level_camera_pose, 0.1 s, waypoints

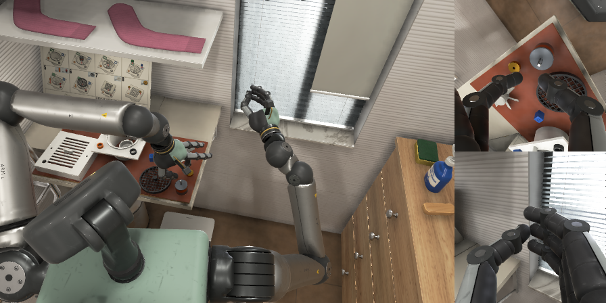R 96 714 817, -28 -10 95, 96 -7 28, 0, tips 0 -8 145, 23 2 146, 0 6 148, -23 2 146. L -124 835 603, 18 97 15, -77 23 -59, 18, tips 0 19 145, 23 -99 133, 0 -17 146, -23 -102 129. Base. Camera 944, 2 77 63, 100 -2 0
R524679454472490595596493528000t500500500i500500500m500500500r500500500 L469709401518597515423523441018t500500500i500500500m500500500r500500500 B500500500

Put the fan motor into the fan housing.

R524679454471491595596492528000t500502498i500499500m500496498r500499500 L469711400518597515423523441018i500497497m500499500
